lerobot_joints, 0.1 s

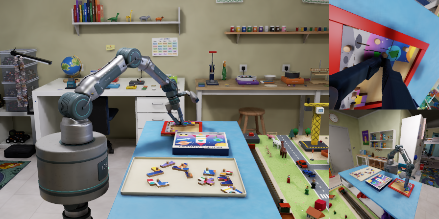R joints -57 55 72 -21 44 157, 471 579 831, 30 2 -95, 95 7 30, 10. Torso joints 137. Base. Camera 754 -1665 1475, -16 96 -24, 99 17 -1
{"j1.pos": -57.5, "j2.pos": 54.8, "j3.pos": 72.2, "j4.pos": -20.6, "j5.pos": 44.1, "j6.pos": 157.1, "grip.pos": 11, "t1.pos": 136.7, "forward.pos": 0.0, "left.pos": 0.0, "turn_left.pos": 0.0}

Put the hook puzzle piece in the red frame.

{"j1.pos": -57.5, "j2.pos": 54.9, "j3.pos": 72.1, "j4.pos": -20.6, "j5.pos": 44.1, "j6.pos": 157.0, "grip.pos": 10, "t1.pos": 136.7, "forward.pos": 0.0, "left.pos": 0.0, "turn_left.pos": 0.0}
